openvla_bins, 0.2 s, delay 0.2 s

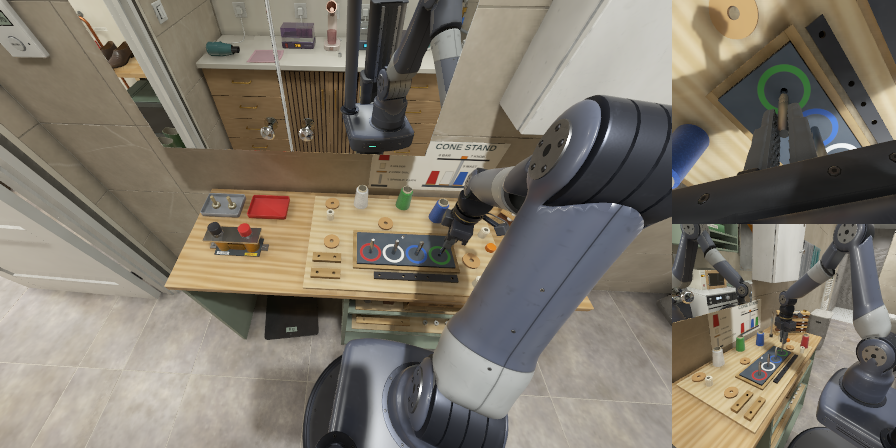R 326 52 727, 0 60 80, -39 73 -56, 11. Base. Camera 718, 0 -60 -80

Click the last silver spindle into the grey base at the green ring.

128 132 133 128 128 128 0 128 128 128
